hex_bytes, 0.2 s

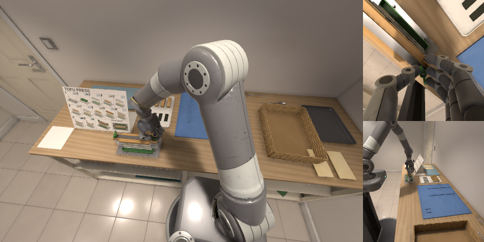R -170 717 404, 0 100 -1, 80 0 59, 11, tips 0 -18 175, 30 14 177, 0 16 177, -30 17 178. Base. Head 10 55. Camera 873, 0 82 58, 100 0 0

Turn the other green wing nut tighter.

80381A7FE8108079A7F40800800800800800800800800800800800800800800800800800
